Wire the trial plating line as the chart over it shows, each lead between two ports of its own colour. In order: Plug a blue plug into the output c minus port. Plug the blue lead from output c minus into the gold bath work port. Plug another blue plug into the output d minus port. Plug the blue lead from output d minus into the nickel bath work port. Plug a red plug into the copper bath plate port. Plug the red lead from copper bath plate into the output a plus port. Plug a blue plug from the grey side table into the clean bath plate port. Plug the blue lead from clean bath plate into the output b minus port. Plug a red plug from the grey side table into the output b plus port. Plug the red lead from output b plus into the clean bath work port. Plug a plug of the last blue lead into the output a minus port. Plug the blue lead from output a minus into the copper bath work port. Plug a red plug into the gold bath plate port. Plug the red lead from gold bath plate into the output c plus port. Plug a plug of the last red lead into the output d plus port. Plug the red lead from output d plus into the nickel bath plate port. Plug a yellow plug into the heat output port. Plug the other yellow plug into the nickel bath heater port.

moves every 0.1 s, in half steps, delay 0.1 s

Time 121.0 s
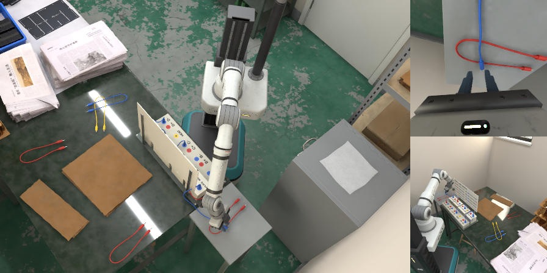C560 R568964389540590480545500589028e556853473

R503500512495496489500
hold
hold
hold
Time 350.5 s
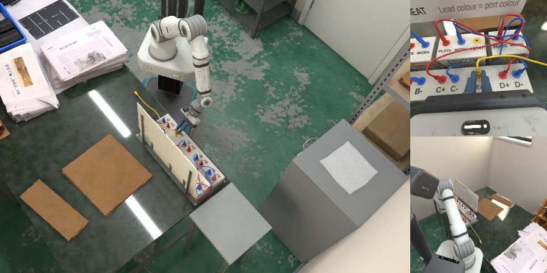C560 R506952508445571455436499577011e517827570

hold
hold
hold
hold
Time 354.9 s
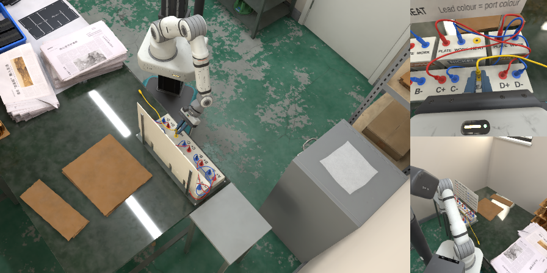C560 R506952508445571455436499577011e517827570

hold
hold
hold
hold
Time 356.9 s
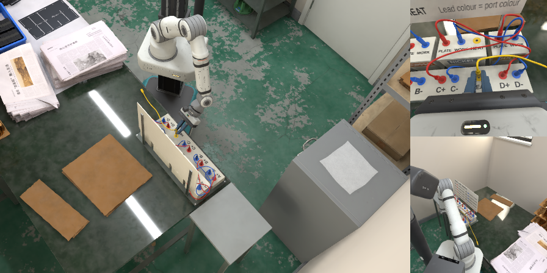C560 R506952508445571455436499577011e517827570

hold
hold
hold
hold
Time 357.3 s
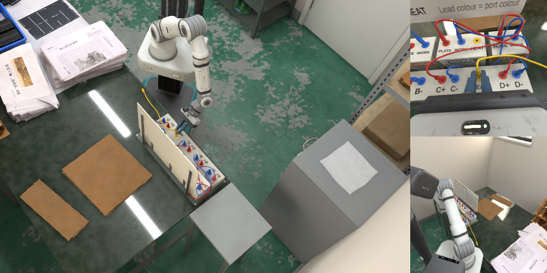C560 R506952508445571455436499577011e517827570

hold
hold
hold
hold
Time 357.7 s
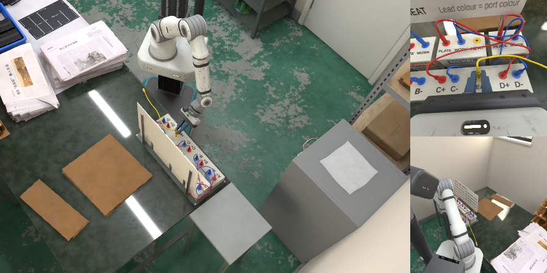C560 R506952508445571455436499577011e517827570

hold
hold
hold
hold
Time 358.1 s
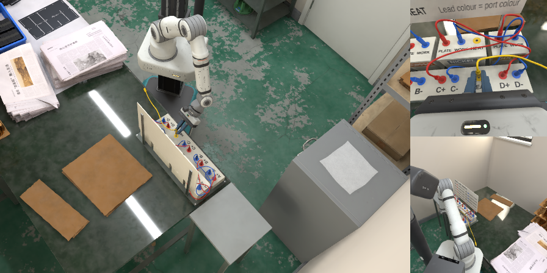C560 R506952508445571455436499577011e517827570

hold
hold
hold
hold
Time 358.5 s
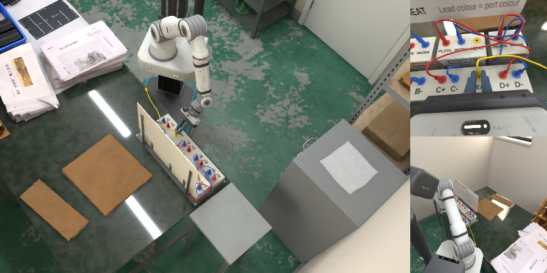C560 R506952508445571455436499577011e517827570

hold
hold
hold
hold
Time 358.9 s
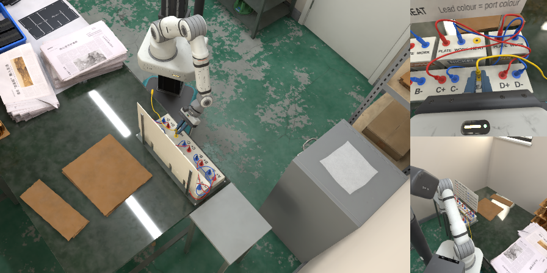C560 R506952508445571455436499577011e517827570

hold
hold
hold
hold
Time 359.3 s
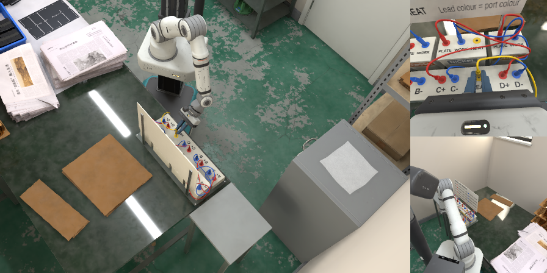C560 R506952508445571455436499577011e517827570

hold
hold
hold
hold
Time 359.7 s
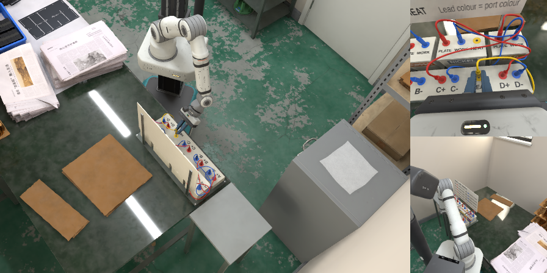C560 R506952508445571455436499577011e517827570

hold
hold
hold
hold
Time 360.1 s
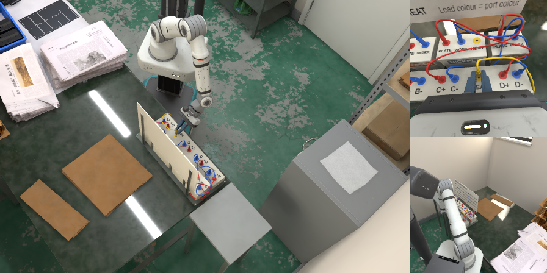C560 R506952508445571455436499577011e517827570

hold
hold
hold
hold
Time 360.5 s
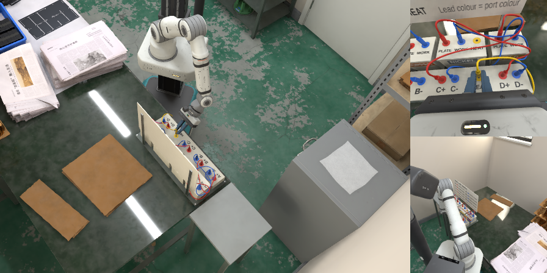C560 R506952508445571455436499577011e517827570

hold
hold
hold
hold
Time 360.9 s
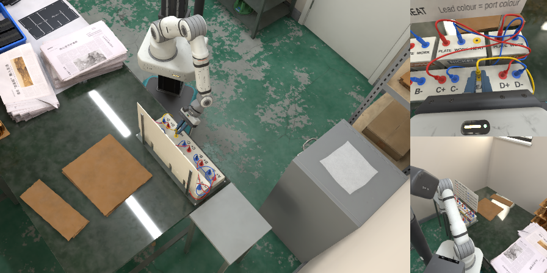C560 R506952508445571455436499577011e517827570

hold
hold
hold
hold
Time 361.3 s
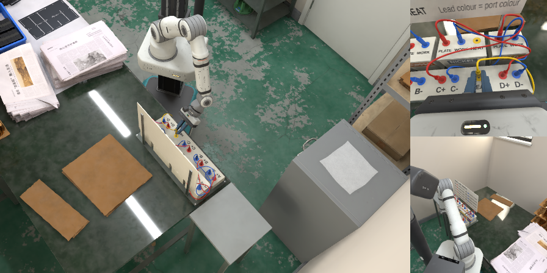C560 R506952508445571455436499577011e517827570

hold
hold
hold
hold
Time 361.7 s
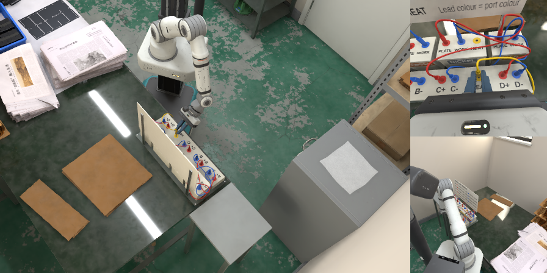C560 R506952508445571455436499577011e517827570

hold
hold
hold
hold
